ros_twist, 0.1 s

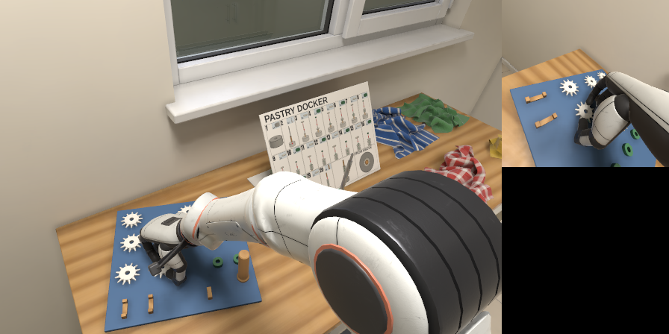R 648 217 7, -5 9 -99, 89 46 0, 22, tips 23 36 154, 24 97 156, 9 61 93, -14 58 82, -30 58 75. Base. Camera 165 193 725, 71 -28 -65, -33 -94 4

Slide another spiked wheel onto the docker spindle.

twist: {linear: {x: -0.005, y: -0.007, z: 0.070}, angular: {x: 0.00, y: 0.00, z: 0.00}}
gripper: {position: 0.008}
thumb: {thumb_x: 0.000, thumb_y: 0.000, thumb_z: 0.000}
index: {index_x: 0.000, index_y: 0.000, index_z: 0.000}
middle: {middle_x: 0.000, middle_y: -0.001, middle_z: -0.013}
ring: {ring_x: -0.009, ring_y: 0.015, ring_z: -0.004}
little: {little_x: 0.000, little_y: 0.000, little_z: 0.000}
cmd_vel: {linear: {x: 0.000, y: 0.000}, angular: {z: 0.00}}
